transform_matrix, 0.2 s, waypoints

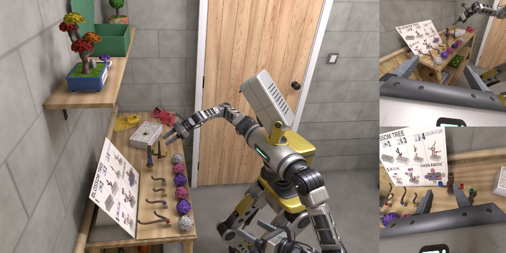R 441 -384 219, 85 -3 -52, -4 -100 0, 50. L 327 275 237, 35 -92 -19, -91 -28 -31, 110. Base. Camera 787 778 1034, -33 -79 -51, -93 37 3
right matrix: 0.524 -0.037 0.851 0.441 -0.020 -0.999 -0.032 -0.384 0.852 0.000 -0.524 0.219; gripper: 0.050
left matrix: -0.231 -0.907 0.351 0.327 -0.282 -0.283 -0.917 0.275 0.931 -0.310 -0.191 0.237; gripper: 0.110
base: 0.000 0.000 0.000

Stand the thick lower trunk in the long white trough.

right matrix: 0.552 -0.255 0.794 0.482 -0.146 -0.967 -0.209 -0.406 0.821 0.000 -0.571 0.194
left matrix: -0.231 -0.907 0.351 0.326 -0.282 -0.283 -0.917 0.276 0.931 -0.311 -0.191 0.237
